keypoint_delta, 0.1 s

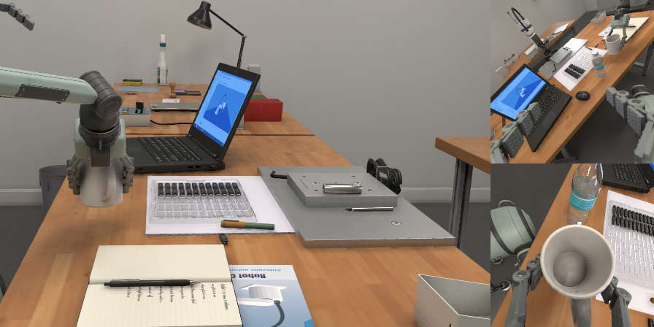R -258 325 1182, -13 77 62, 98 0 21, 76. L -537 72 1563, 82 54 -22, -41 27 -87, 116. Camera 1170, 1 23 97, 100 -3 0

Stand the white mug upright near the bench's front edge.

R487516504514499503484500497 L500500500
